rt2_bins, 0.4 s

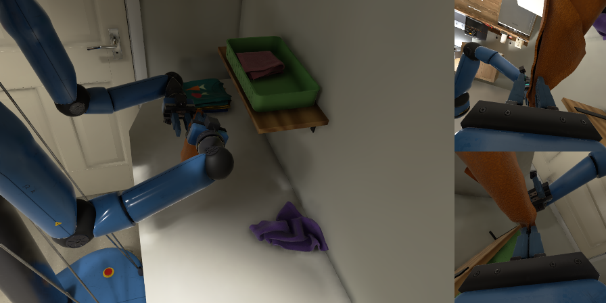R 471 63 1158, 5 97 -22, -92 13 38, 6. L 432 109 1082, 0 -99 -10, 98 2 -19, 25. Base. Camera 304 -658 1759, 24 68 -70, 96 -27 7

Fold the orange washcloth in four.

0 128 128 128 128 128 128 238 125 119 128 128 130 128 188 128 128 128
